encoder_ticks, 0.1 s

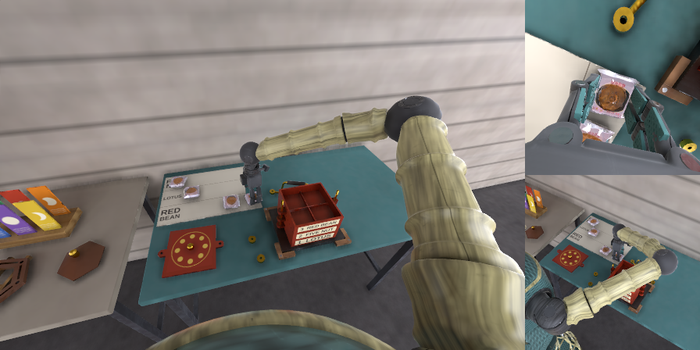R joints 102 31 60 101 96 65 -36, 740 -80 35, 0 0 -100, -98 -20 0, 51. Torso joints 618. Base. Head -10 41. Camera 133 -15 694, 74 -13 -66, -17 -98 0
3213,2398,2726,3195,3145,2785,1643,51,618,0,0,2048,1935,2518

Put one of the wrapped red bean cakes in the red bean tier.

3225,2402,2730,3200,3155,2795,1642,49,618,0,0,2048,1936,2518
